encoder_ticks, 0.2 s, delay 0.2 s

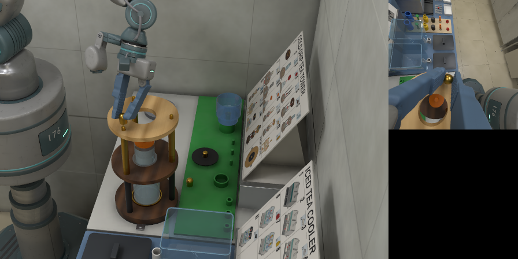R joints 0 14 117 -37 57 -65, 472 -127 367, -3 -50 -87, -100 5 1, 18. Torso joints 238. Base. Camera 1070 -1076 1213, -30 72 -63, 92 40 2
2052,2208,3377,1630,2693,1307,18,238,0,0,2048

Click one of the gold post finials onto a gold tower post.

2050,2215,3386,1624,2681,1321,0,238,0,0,2048
